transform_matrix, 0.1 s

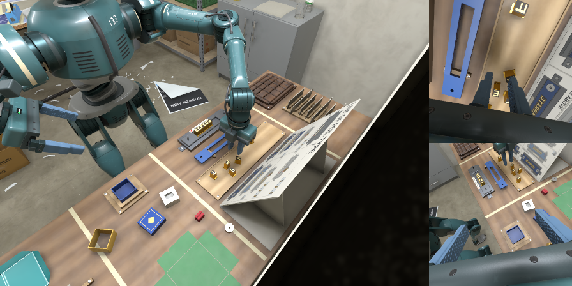R 364 -221 1139, 24 70 -68, 94 -33 0, 110. L 564 147 917, 0 -1 -100, 100 9 0, 26. Base. Camera 855 -267 1534, -44 47 -76, 73 69 0
right matrix: 0.223 0.944 0.242 0.364 0.637 -0.329 0.697 -0.221 0.738 -0.002 -0.675 1.139; gripper: 0.110
left matrix: -0.091 0.996 0.001 0.564 0.996 0.091 -0.011 0.147 -0.011 0.000 -1.000 0.917; gripper: 0.026
base: 0.000 0.000 0.000

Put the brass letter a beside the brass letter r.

left matrix: -0.401 0.916 0.004 0.582 0.916 0.402 -0.009 0.141 -0.010 0.000 -1.000 0.916
